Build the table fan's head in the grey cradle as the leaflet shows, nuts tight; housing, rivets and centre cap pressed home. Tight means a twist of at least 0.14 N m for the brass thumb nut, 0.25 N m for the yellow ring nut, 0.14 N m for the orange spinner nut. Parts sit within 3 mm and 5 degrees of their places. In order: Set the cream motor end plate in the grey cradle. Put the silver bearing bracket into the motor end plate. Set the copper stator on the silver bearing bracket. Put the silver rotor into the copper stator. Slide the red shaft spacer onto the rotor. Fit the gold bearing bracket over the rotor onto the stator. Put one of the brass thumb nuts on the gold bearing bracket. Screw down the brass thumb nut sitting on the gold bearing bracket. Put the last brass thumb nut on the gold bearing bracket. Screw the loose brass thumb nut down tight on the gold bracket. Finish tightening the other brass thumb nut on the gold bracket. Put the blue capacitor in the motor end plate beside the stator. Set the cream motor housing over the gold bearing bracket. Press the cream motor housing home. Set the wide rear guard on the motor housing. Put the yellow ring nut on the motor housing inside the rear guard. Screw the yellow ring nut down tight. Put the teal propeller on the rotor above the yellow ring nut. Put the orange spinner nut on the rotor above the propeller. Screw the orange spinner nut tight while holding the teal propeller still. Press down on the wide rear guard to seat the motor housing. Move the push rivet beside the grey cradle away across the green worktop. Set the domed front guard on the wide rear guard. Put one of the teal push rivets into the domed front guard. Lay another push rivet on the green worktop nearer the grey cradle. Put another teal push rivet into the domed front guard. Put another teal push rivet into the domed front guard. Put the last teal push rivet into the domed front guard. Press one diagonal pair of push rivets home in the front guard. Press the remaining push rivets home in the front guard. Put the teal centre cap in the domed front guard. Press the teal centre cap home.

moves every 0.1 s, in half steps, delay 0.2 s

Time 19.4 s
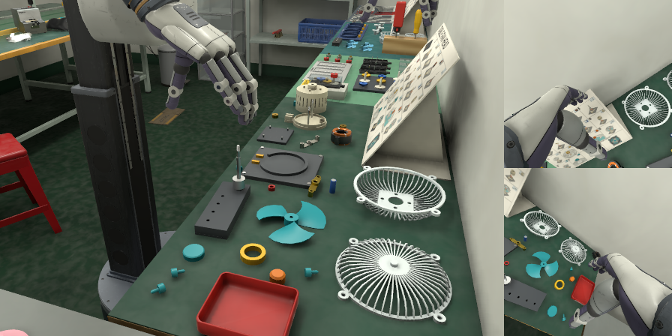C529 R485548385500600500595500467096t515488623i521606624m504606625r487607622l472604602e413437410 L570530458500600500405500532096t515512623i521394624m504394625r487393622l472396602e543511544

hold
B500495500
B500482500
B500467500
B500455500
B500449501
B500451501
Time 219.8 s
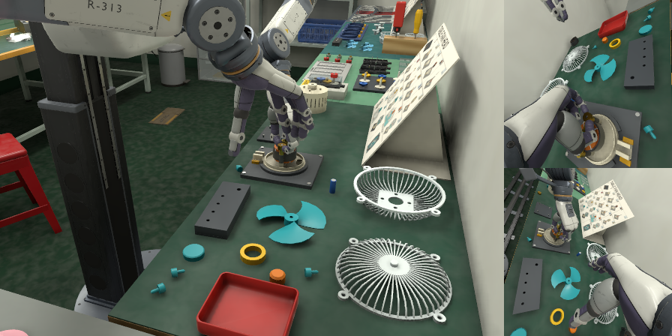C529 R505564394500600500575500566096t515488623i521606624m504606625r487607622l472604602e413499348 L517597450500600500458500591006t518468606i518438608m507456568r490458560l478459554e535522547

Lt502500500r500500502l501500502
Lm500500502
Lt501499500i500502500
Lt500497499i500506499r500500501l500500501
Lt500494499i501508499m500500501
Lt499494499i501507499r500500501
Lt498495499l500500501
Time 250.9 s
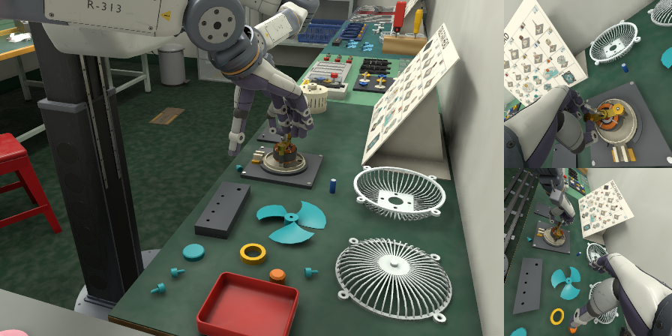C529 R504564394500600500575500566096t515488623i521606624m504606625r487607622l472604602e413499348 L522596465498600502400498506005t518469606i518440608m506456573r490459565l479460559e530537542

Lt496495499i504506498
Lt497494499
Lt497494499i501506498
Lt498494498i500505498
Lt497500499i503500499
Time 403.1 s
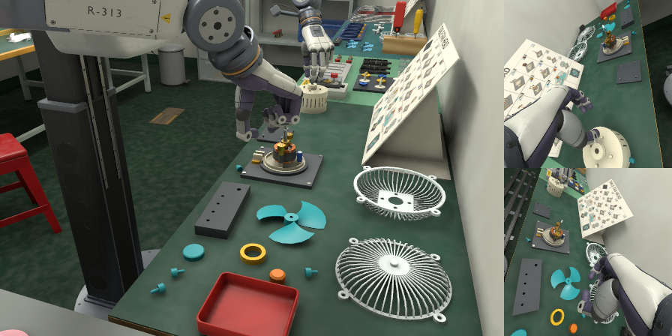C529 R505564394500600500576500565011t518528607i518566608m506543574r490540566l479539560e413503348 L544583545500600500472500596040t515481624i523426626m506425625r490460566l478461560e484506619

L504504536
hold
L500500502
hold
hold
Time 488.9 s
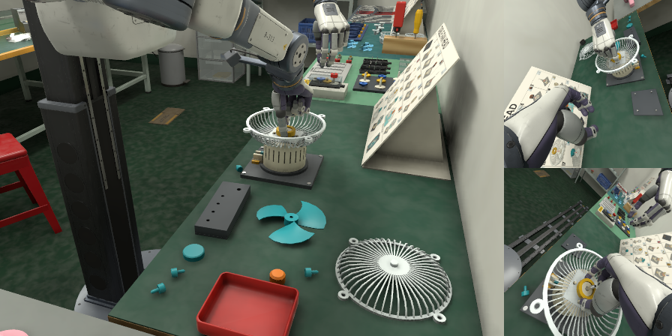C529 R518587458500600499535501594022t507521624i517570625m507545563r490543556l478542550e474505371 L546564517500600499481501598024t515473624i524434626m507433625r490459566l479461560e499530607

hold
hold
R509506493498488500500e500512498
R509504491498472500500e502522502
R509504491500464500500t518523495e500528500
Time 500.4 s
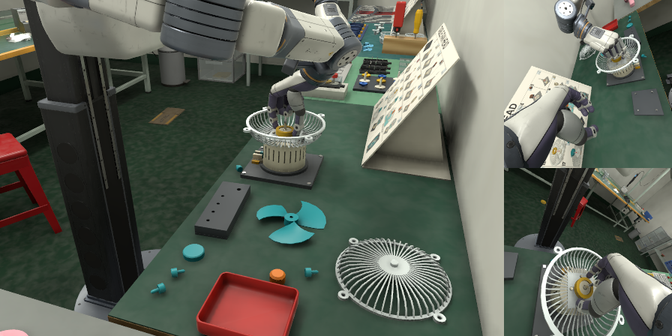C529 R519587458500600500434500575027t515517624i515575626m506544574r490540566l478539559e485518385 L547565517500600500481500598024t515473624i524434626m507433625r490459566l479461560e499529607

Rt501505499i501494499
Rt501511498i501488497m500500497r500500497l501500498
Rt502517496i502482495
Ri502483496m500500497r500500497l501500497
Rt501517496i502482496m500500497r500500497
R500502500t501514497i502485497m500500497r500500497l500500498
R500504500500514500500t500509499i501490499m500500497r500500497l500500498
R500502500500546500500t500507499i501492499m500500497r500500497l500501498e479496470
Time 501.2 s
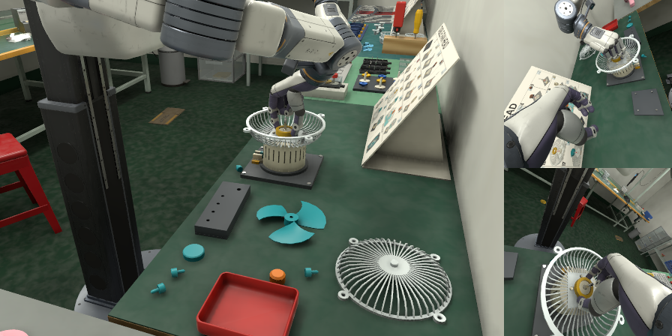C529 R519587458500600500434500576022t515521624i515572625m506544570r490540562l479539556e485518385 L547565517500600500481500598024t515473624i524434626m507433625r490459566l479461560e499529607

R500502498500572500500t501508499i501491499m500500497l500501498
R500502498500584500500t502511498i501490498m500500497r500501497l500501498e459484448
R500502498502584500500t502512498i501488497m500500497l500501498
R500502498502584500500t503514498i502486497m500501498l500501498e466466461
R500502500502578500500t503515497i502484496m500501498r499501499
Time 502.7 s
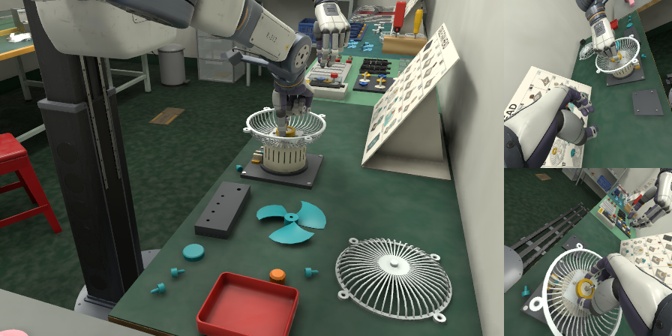C529 R518587458499600500529500596023t513520624i517570625m506545563r490543556l478542551e474505371 L547565516500600500481500598024t515473624i524434626m507433625r490459566l479461560e499529607

R502500500502482500500t507514497i500489497
R502500500500484500500t502505499i500496499
R502500500500492500500t498499500i501501500
Rt497497500i501503500
Rt497495500i501504500
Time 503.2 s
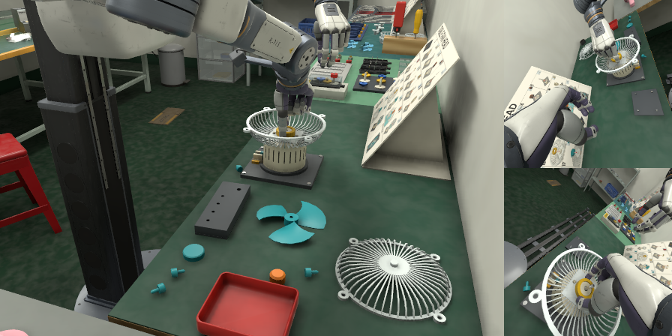C529 R518587458499600500520500598023t516520624i516571625m506545563r490543556l478542551e474508371 L547565516500600500481500598024t515473624i524434626m507433625r490459566l479461560e499529607

Rt499494500i500507500m500499505r500499502l500500502
Rt501496500i499505500m500498507r500498506l501498505
Rt502499500m500499509r500498504l501497505
Rm500500506r500497504l501498505
R500498500t501501500i499500500m500501504r500498504l500500503
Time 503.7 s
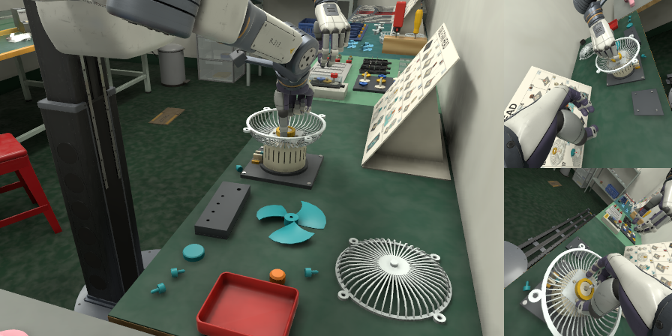C529 R518587458499600500519500598033t514513624i516578625m506543568r490541559l478541554e474508371 L547565516500600500481500598024t515473624i524434626m507433625r490459566l479461560e499529607

R500496500m500500502l500500503
Rt500501500m500500502
Rr500501502
hold
Rl500500501
hold
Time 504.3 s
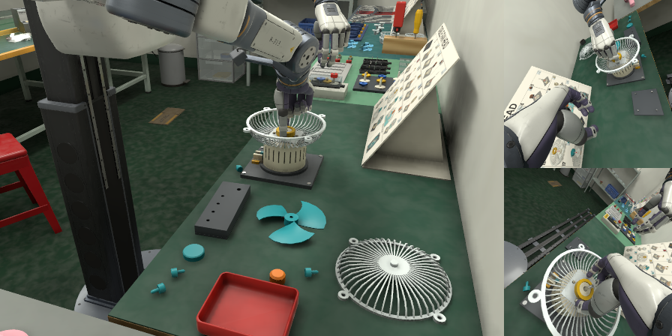C529 R518586458499600500519500598031t515515624i515578625m506543574r490540565l478539559e474508371 L547565517500600500481500598024t515473624i524434626m507433625r490459566l479461560e499529607

R500500498500500498500t500503500i500497500
R502502498t500508499i500493499m500500498r500500499l501500498
R502502498500484498500t500501500i499500500m499500500r500500501l501500500e500522502
R502502500500448498500i500502500m500500501e503566510
R502500500500428500500t500496500m500500501r500500501
R500500500500448500500t500498500
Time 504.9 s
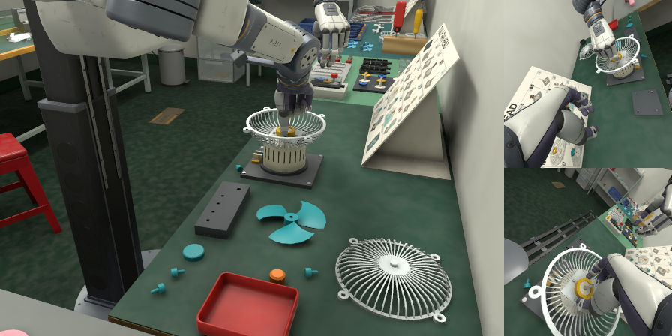C529 R519587457500600500511500599026t515518624i515575625m506543574r490540566l479539559e474509371 L547565517500600500481500598024t515473624i524434626m507433625r490459566l479461560e499529607

R500498500500478500500
R498500500
hold
hold
Rt500505500i500496500
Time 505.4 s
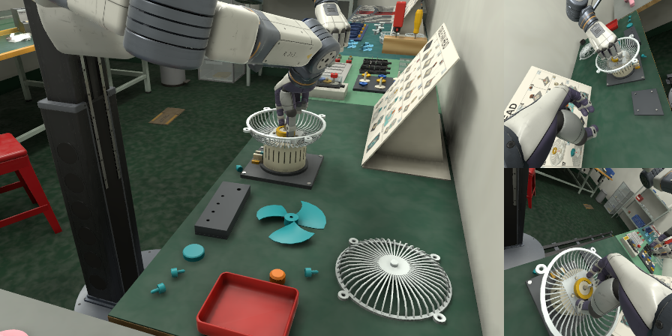C529 R519586458500600500480500598030t515515624i515578625m506543574r490540566l479539560e476518375 L547565517500600500481500598024t515473624i524434626m507433625r490459566l479461560e499529607

hold
Rt500505500i500496500
Rt500504500i500496500
Rt500499500i500496500
Ri500496500
Rt500505499r500500499
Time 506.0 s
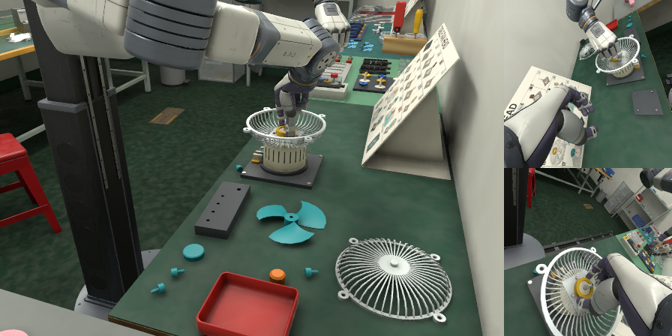C529 R519587457500600500481500598024t515520624i515573625m506543574r490540566l479539560e476518375 L547565516500600500481500598024t515473624i524434626m507433625r490459566l479461560e499529607

Rt501512498i501491498m500500497r500500497l500500498
Rt502517497i502486497
Ri502486497m500500497r500500497l500500497
R500500500500508500500t501516497i501484497m500500497r500500497
R500500500500534500500i501484496m500500497r500500497l501500498
R500502500500560500500m500500497r500500497l501501498
R500502498500572498500i502485496m500500497r500500497l501501498
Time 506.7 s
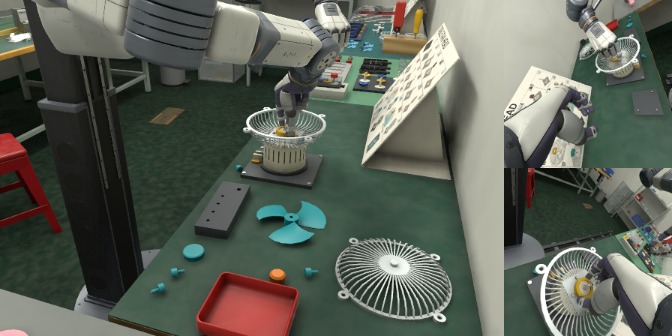C529 R519587457500600500482500598021t515521624i516571625m506543571r490540563l479539557e476518374 L547565516500600500481500598024t515473624i524434626m507433625r490459566l479461560e499529607

R500502498500570498500
R500500498502554500500m500500497r500501497l500500498
R500500500502536500500e489500491
R500502500500526500500t503516497m500500497l500500498
R500502498500522500500
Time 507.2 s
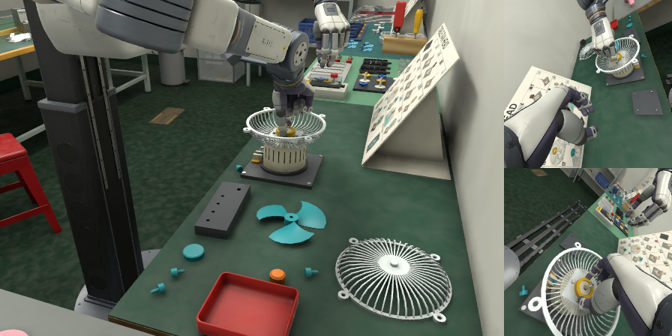C529 R519587457501600500535500594021t513521624i516571625m506544566r491540559l479540554e471512369 L547565517500600499481501598024t515473624i524434626m507433625r490459566l479461560e499529607

R500502498500522500500t504516497m500501498r499501499l500501499
R502502500500522500500
R500502500500528500500e496510498
R500502498500546502500t504516497i501485497m500501500r500502499l500501499
R500502500500566500500
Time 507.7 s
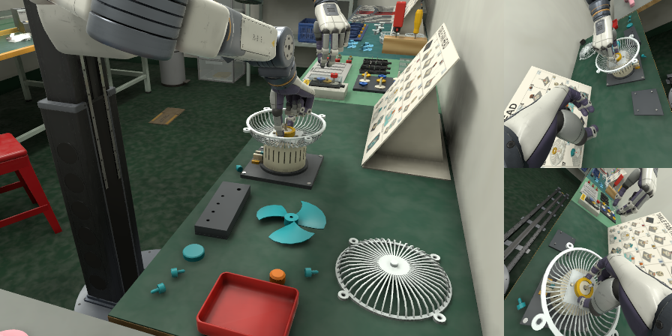C529 R519587457501600500553500585022t514521624i516571625m506544563r490541557l479541552e469514368 L547565517500600499481500598024t515473624i524434626m507433625r490459566l479461560e499529607

R500500500500576500500
R500500500500578498500
R500500500500578500500e517550528
R500500500500578500500
R500500500500578500500
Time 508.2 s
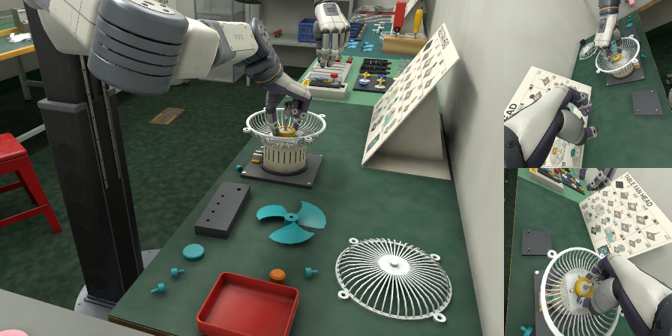C529 R519587457500600500589500546022t515522624i515572625m506545563r490543556l478542551e468524369 L547565516500600500481500598024t515473624i524434626m507433625r490459566l479461560e499529607

R500500500500578500500e538540555
R500500500500578500500
R500500500498576500500
R500500502498578500500e535540569
R500500500498572500500t501515496e532524563
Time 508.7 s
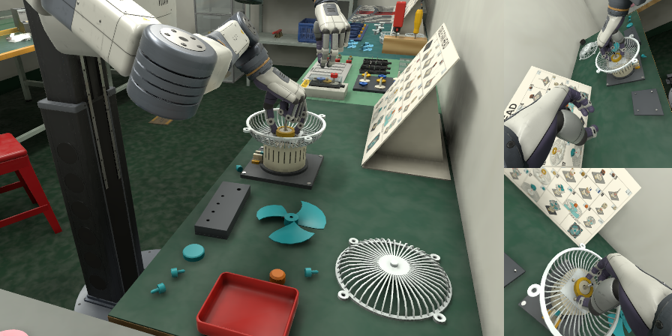C529 R519587457500600501598500479022t516522624i515572625m506545563r490543556l478542551e475535380 L547565517500600500481500598024t515473624i524434626m507433625r490459566l479461560e499529607

R498500500498544500500
Rt501511498i501489498
Rt500503500i500497500
Rt500499500i500501500
Rt500497500i500503500
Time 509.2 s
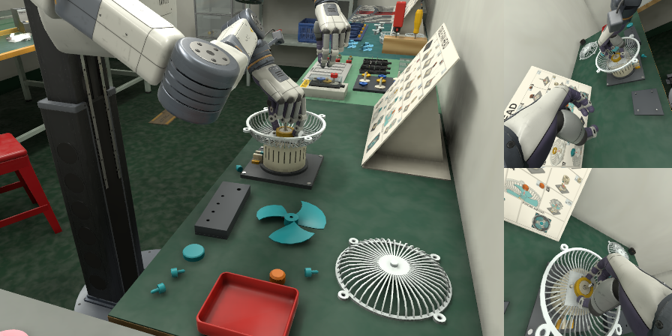C529 R519587457501600500578499437022t515522624i515572626m506545563r490543556l478542551e481541392 L547565517500600500481500598024t515473624i524434626m507433625r490459566l479461560e499529607

R500500500t500494500i500505500m500500501
Rt500494500i500505500m500499505r500499502l500500503
Rt500497500i500503500m500500506r500498506l500499504
Rm500500506r500498504l501498506
Rm500500506r500498506l500498503
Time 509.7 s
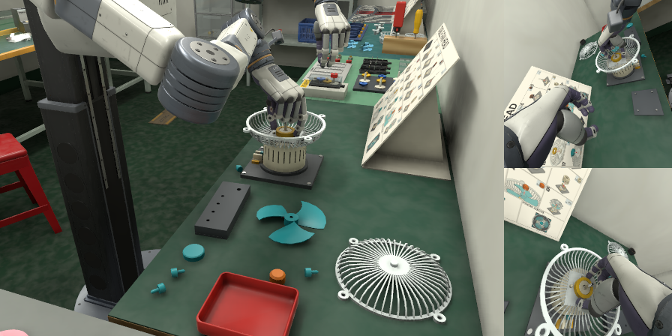C529 R519587457500600500578499437030t515516624i515577626m506545564r490543556l478542551e481541392 L547565517500600500481500598024t515473624i524434626m507433625r490459566l479461560e499529607

Rm500499505r500499505l500499502
Rm500499504l500500502
hold
Rr500500501
Rr500500501l500500501
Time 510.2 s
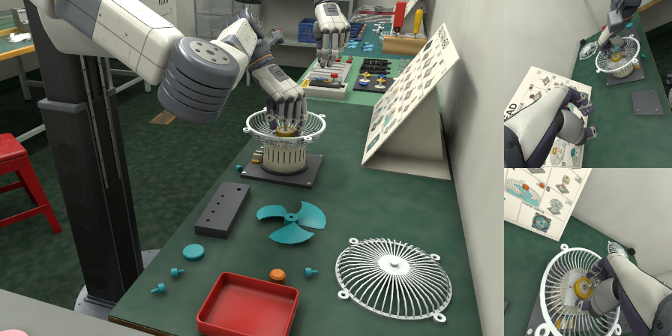C529 R519587457500600500578499437031t515515624i515578626m506544573r490540565l478540557e481541392 L547565517500600500481500598024t515473624i524434626m507433625r490459566l479461560e499529607

R500500500500474500500
R500500500500434500500e482458443
R500498498500406500500l501499501
R500498498500396500500
R500500500500394502500e452442422
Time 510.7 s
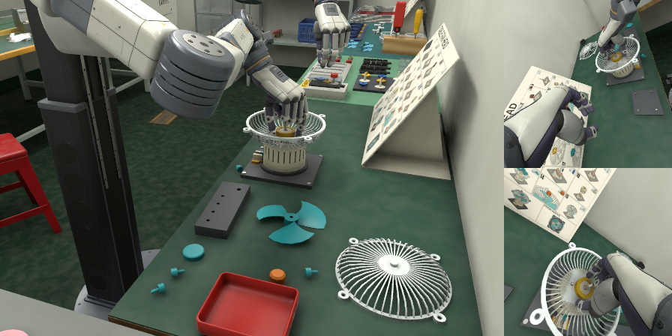C529 R519587457500600499593499462031t515515624i515578626m506544574r490540566l478540559e479538387 L547565517500600499481501598024t515473624i524434626m507433625r490459566l479461560e499529607

R500500500500394502500
R500498500502396500500e465432449
R500500500502400500500
R500498500502410500500e501420486
R502498500502424502500
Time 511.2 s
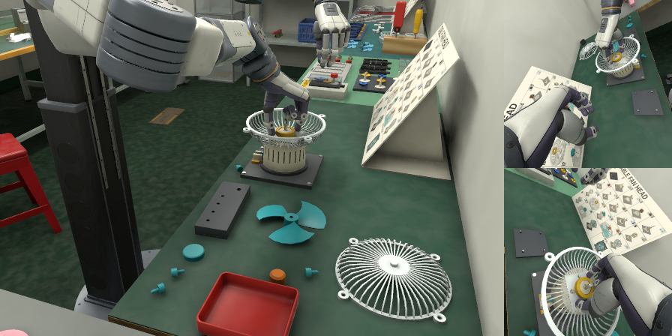C529 R518587457500600499586501550031t515515624i515578626m506544574r490540566l479539560e470523370 L547565517500600499481501598024t515473624i524434626m507433625r490459566l479461560e499529607

R502498500502436502500
R502498502502442500500
R504500500502442500500
R504500500500440500500e502540504
R500500502500436500500e496576502
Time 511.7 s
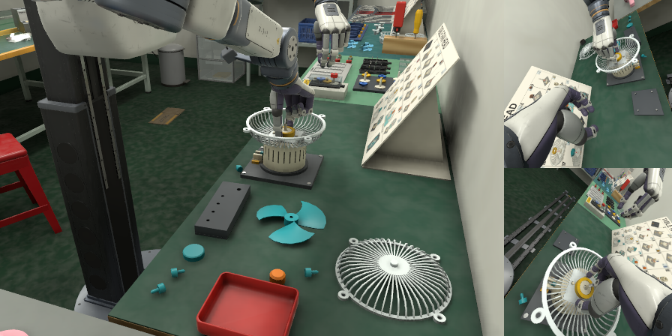C529 R518587457500600499541500591031t515515624i515578626m506544574r490540566l479539560e472506370 L547565517500600500481500598024t515473624i524434626m507433625r490459566l479461560e499529607

R498500500500428502500e506578516
R500500500500414502500
R500500502500402500500
R500500504500394500500
R500500502500412500500e550504561
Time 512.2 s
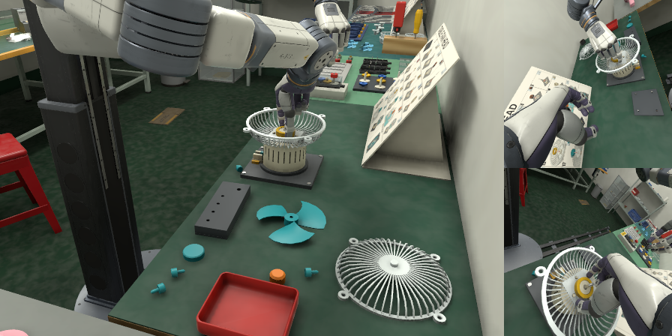C529 R519587457500600500478500598031t515515624i515578626m506544574r490540566l479539560e475519373 L547565516500600500481500598024t515473624i524434626m507433625r490459566l479461560e499529607

R500500500500452500500
R500500498
R500500498498498500500
hold
hold
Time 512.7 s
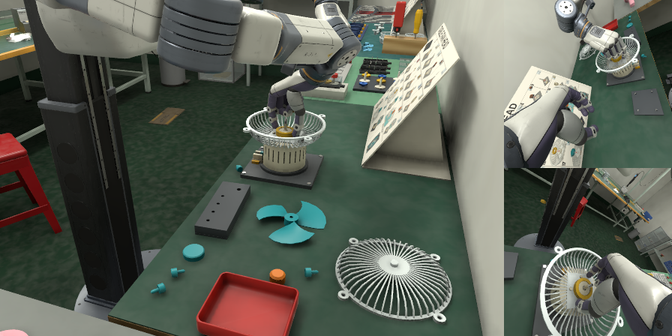C529 R518587457500600501434500575031t515515624i515578626m506544574r490540566l479539560e483522384 L547565517500600500481500598024t515473624i524434626m507433625r490459566l479461560e499529607

Rt500505500i500494500
hold
Rt500505500i500494500
Rt500501500i500494500
Rt500502500i500496499
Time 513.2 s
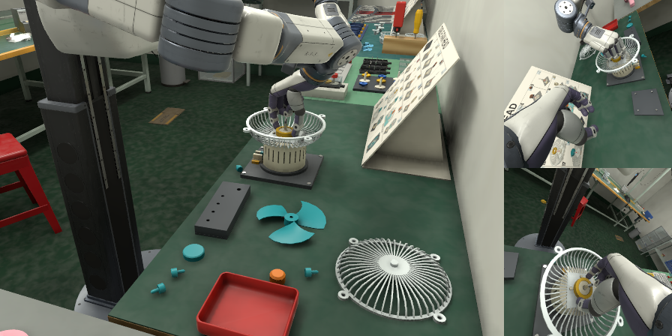C529 R519587457500600500434500576025t515519624i515574626m506544574r490540566l479539560e483522385 L547565517500600500481500598024t515473624i524434626m507433625r490459566l479461560e499529607

Rt501508499i501491498m500500499r500500498l500500499
Rt501514497i502486496m500500497r500500497l500500497
Rt501517496i502484496l501500497
R500500500500514500500i501483496m500500497r500500497
R500500500500546500500m500500497r500500497l501501498
R500500498500572500500t502516497i502484496m500500497l500500498e459494448
R500500498502584498500m500500497r500500497l500500498
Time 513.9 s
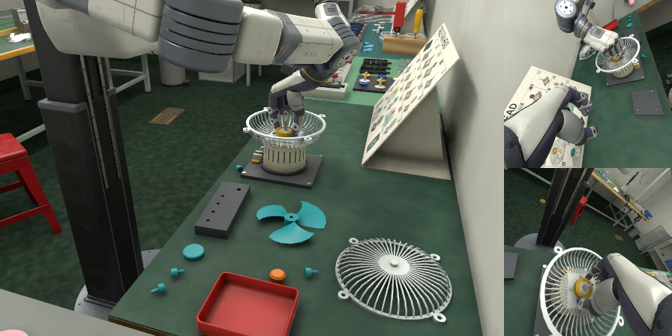C529 R519587458500600500437500578022t515520624i515571625m506544571r490540563l479539557e483522384 L547565517500600500481500598024t515473624i524434626m507433625r490459566l479461560e499529607

R500500498502584498500m500500497r500500497l500500498
R500500498502584500500e461472456
R500500498500582500500m500500497r500501497l500501498
R500500498500576500500e478474476 L500500500
R498500498500572500500
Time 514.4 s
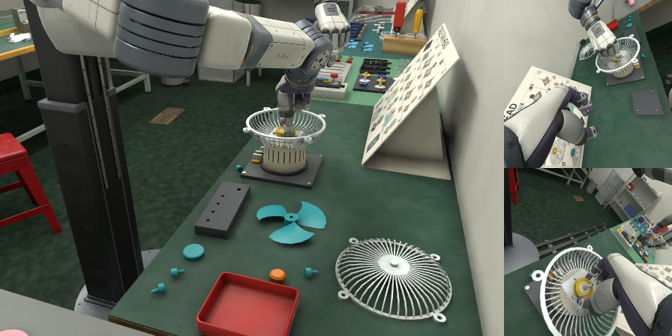C529 R519587457500600500500500600022t514520624i516571625m506544566r491540559l479540554e473519372 L547565517500600499481501598024t515473624i524434626m507433625r490459566l479461560e499529607

R498502498500570500500m500501498r499501499l500501499
R500502498500568500500
R500502498500572500500
R500500500500578498500t505516497r500502499l500501499
R500500500500584498500
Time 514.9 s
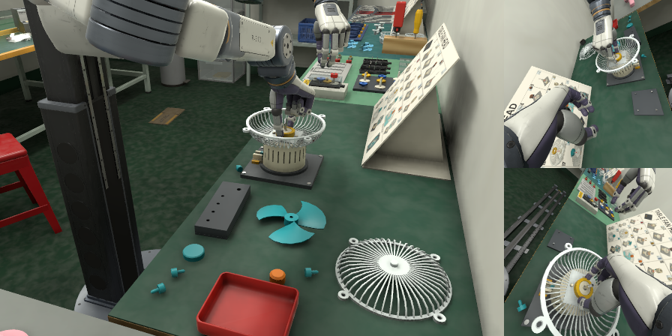C529 R519587457499600500560500580023t513521624i516571625m506545563r490541557l478541552e468516367 L547565517500600499481500598024t515473624i524434626m507433625r490459566l479461560e499529607

R500500500500586498500
R500498500500586498500
R500498502500586500500
R500498502498586500500e542546562
R500498502498584500500
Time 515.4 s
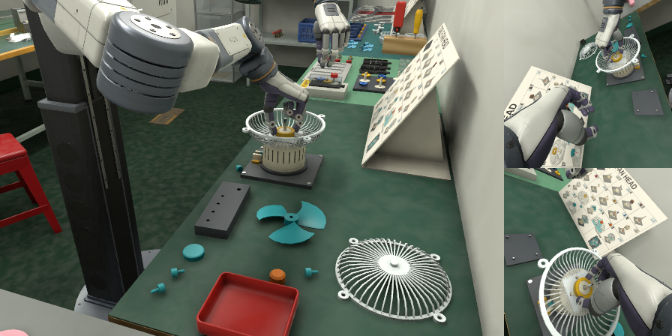C529 R519587457500600501598500522023t516520624i516571625m506545563r490543556l478542551e469531372 L547565516500600500481500598024t515473624i524434626m507433625r490459566l479461560e499529607

R500498502498584500500e541540572
R498498502498586500500
R498500500498568500500e532522561
R498500500498536500500
R500498500t501508499i500492499
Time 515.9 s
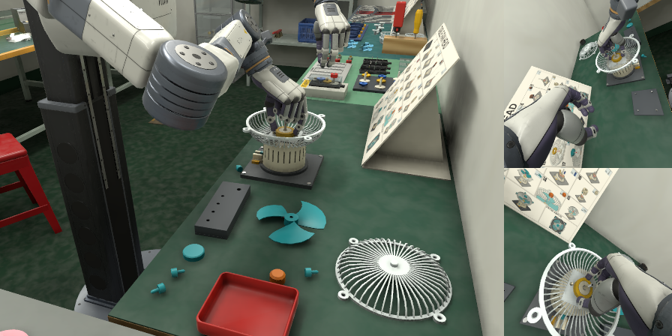C529 R519587457501600501587500450023t515520624i516571625m506545563r490543556l478542551e478542388 L547565516500600500481500598024t515473624i524434626m507433625r490459566l479461560e499529607

Rt499500500i501500500
Rt499498500i500502500
Rt500496500i501504500
Rt500496500i500504500
hold
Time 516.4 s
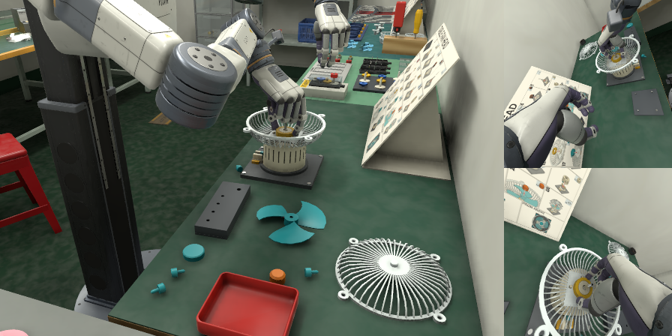C529 R519587457501600500578500437025t515519625i516573626m506545563r490543556l478542551e480543392 L547565516500600500481500598024t515473624i524434626m507433625r490459566l479461560e499529607

Rm500499505r500498504l500498503
Ri499501500m500498507r500499504l500499503
Rm500499508r500498507l501498506
Rm500500506l501499503
Rt500501500m500500504r500500504l501498504
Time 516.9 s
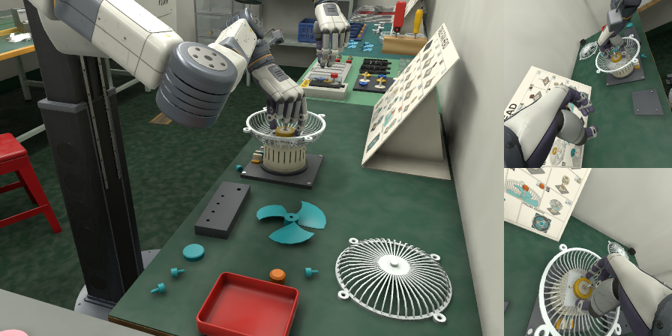C529 R519587457501600500578500437030t515515625i516577626m506544567r490541559l478541553e480543392 L547565516500600500481500598024t515473624i524434626m507433625r490459566l479461560e499529607

Rm500500503r500500502
Rr500500502l500499502
R500500500500494500500l500500502
R500500500500460500500r500500502
R500500500500420500500e475452434
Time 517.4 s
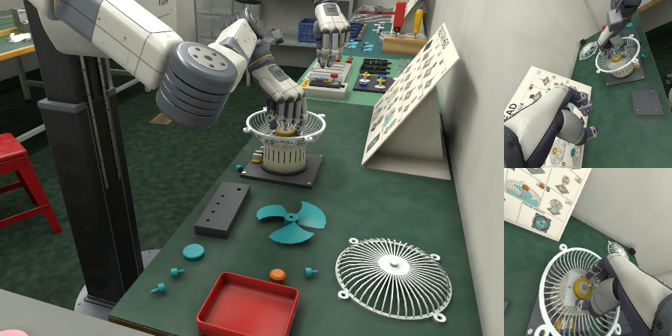C529 R519587457501600500578500437030t515516625i515577626m506543574r490541564l479539558e480543392 L547565517500600500481500598024t515473624i524434626m507433625r490459566l479461560e499529607

R500500498500398500500
R500500498500394500500
R500500500500394500500e453442426
R500500500500396500500
R500498500500398500500
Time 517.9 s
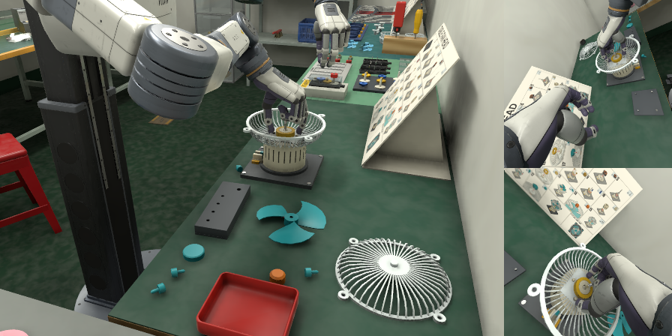C529 R519587457500600500600500496030t515516625i515577626m506543574r490541566l479539560e473533377 L547565516500600499481500598024t515473624i524434626m507433625r490459566l479461560e499529607

R500498500502402502500e489428473
R502498500502412502500e511410491
R504498500502428500500
R504498500502436500500
R502498500502438500500
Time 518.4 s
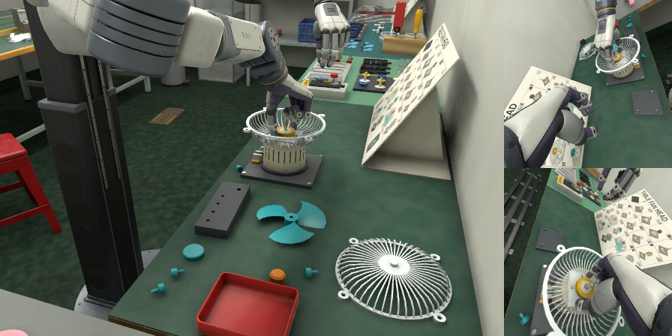C529 R518587457499600499568501573030t515516625i515577626m506543574r490541566l479539560e469515368 L547565516500600500481500598024t515473624i524434626m507433625r490459566l479461560e499529607

R502498500500438500500e507522507
R500500500500436500500e501566508
R500500500502432500500e501582514
R500500500500418500500
R500502502500404500500
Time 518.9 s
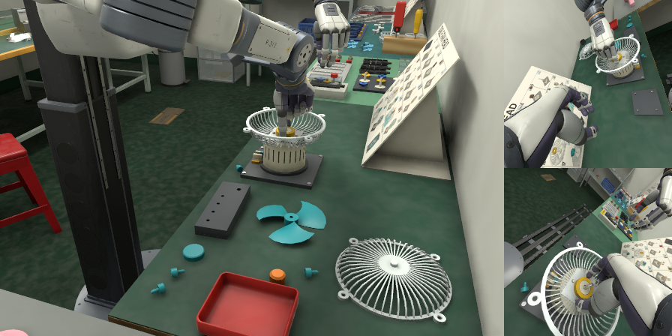C529 R519587457500600499519501598030t515516625i515577626m506543574r490541566l479539560e472514370 L547565517500600500481500598024t515473624i524434626m507433625r490459566l479461560e499529607

R500500502500396500500
R500500502500402502500
R500500500498438502500e539496546
R500500500498476500500
hold
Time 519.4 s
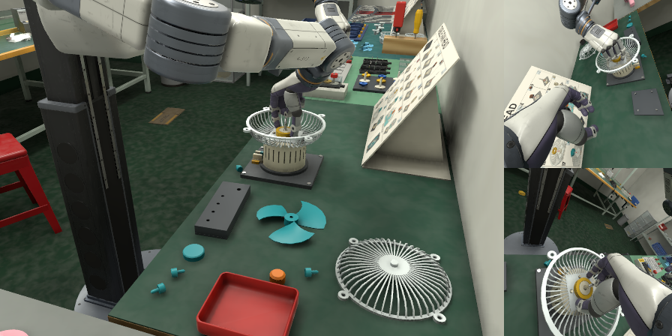C529 R519587458500600501443499582030t515516625i515577626m506543574r490541566l479539560e481524382 L547565517500600500481500598024t515473624i524434626m507433625r490459566l479461560e499529607

hold
hold
Rt500505500i500495500
hold
Rt500505500i500494500
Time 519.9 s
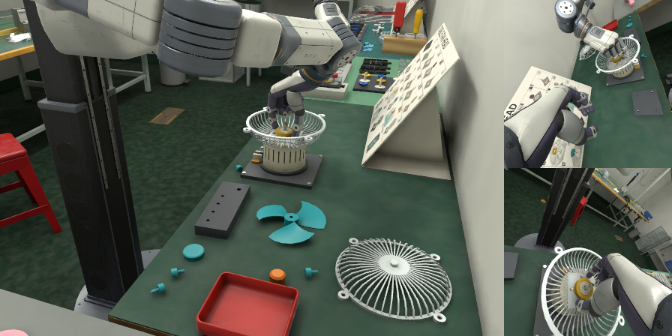C529 R518587458500600500435500576030t515516625i515577626m506543574r490541566l479539560e483523384 L547565516500600500481500598024t515473624i524434626m507433625r490459566l479461560e499529607

Rt499500500i500494500
Rt500502500i500498500
Rt500508498i501492498m500500499r500500499l500500499
Rt501515497i502487497m500500497r500500497l501500497
Rt501517496i502484496
R500500500500506500500t501516497m500500497r500500497l501501497
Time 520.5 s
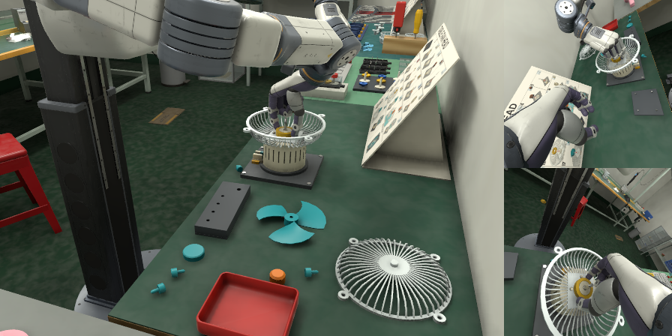C529 R519587458500600500435500576023t515520624i515572625m506543574r490541566l478539559e483523385 L547565517500600500481500598024t515473624i524434626m507433625r490459566l479461560e499529607

R500500500500532500500t501516497i502484496m500500497r500500497l501501497
R500500500500558500500m500500497
R500500498500574500500m500500497r500500497l500500498e457494448
R500500498502576498500m500500497r500500497l500500498
R500500500502576498500
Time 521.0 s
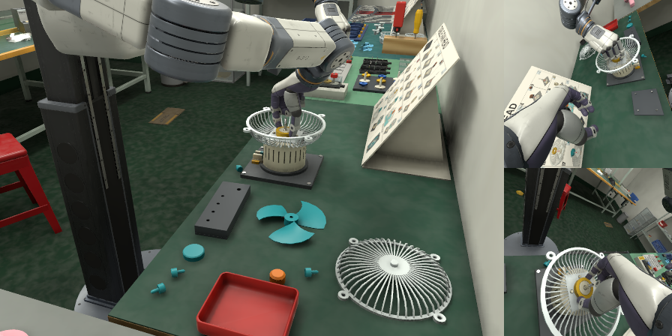C529 R519587458500600500457500590022t514521624i516571625m506543569r490541561l479540555e480523380 L547565517500600499481501598024t515473624i524434626m507433625r490459566l479461560e499529607

R500500500500576500500t503516497m500500497r500501497l500501498e466474461
R500500498500578500500
R500500498500578500500
R500500498500576498500t505517497m500501498r499501499l500501499e472506477
R504500498500576498500t508516497
